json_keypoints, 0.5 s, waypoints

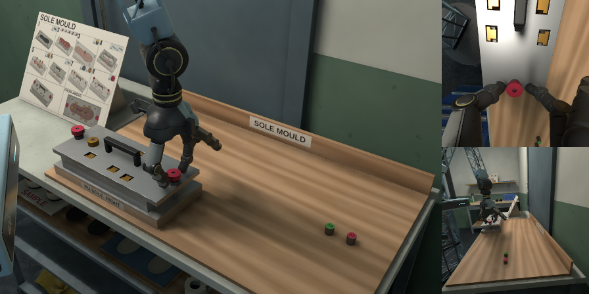R 474 182 119, 0 0 -100, 81 59 0, 40, tips 0 -33 176, 30 125 157, 0 31 178, -30 125 157. Base. Camera 314 -640 729, 26 79 -55, 95 -32 0
{"arm": {"points": [473.3, 182.1, 238.7, 449.4, 164.0, 118.6, 498.2, 199.6, 118.8], "thumb": [0.0, -32.9, 176.3], "index": [30.3, 124.6, 157.2], "middle": [0.0, 30.8, 178.0], "ring": [-30.3, 124.5, 156.9]}, "base": [0.0, 0.0, 0.000]}

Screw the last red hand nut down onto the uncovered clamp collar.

{"arm": {"points": [474.1, 181.7, 239.4, 458.1, 155.9, 119.4, 489.4, 207.6, 119.3], "thumb": [0.0, -32.8, 176.3], "index": [30.3, 123.7, 157.4], "middle": [0.0, 30.5, 177.9], "ring": [-30.3, 124.3, 157.3]}, "base": [-0.1, 0.0, 0.000]}
